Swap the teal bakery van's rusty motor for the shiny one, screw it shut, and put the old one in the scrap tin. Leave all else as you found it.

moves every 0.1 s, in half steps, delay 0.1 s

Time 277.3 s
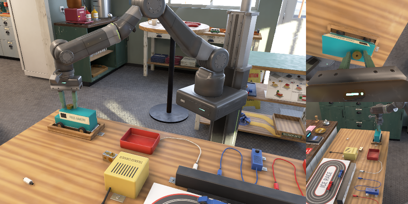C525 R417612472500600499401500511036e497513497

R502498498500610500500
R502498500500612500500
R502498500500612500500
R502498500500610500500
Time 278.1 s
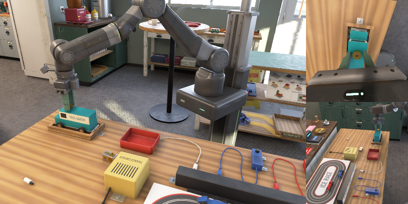C525 R417612471500600500523500597036e497513497

R502498500500610500500
R502498500500610500500
R504498500500612500500
R504498500500612500500
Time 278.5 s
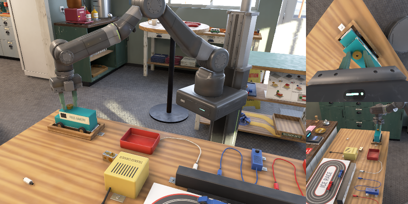C525 R417612471500600500588500548036e497513497

R502498500500610500500
R502498500500610502500
R502498502500600502500
R502498500500558500500
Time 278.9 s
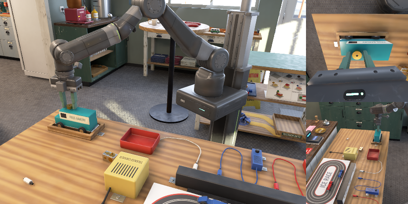C525 R417612471500600500594500467036e497513497

R502498500500518500500
hold
R502498500500500500500
hold
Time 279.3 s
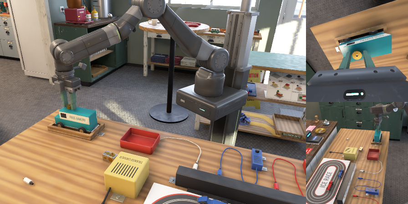C525 R417612471500600500587500451036e497513497

R502500500500500500484
hold
hold
hold
hold
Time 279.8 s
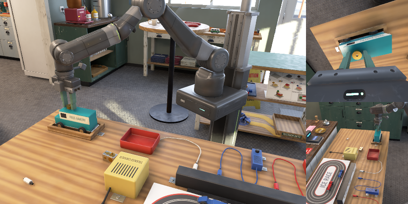C525 R417612471500600500587500451030e497513496

hold
R502498500500488500500
R502498500500448500494
R502500500500408500500
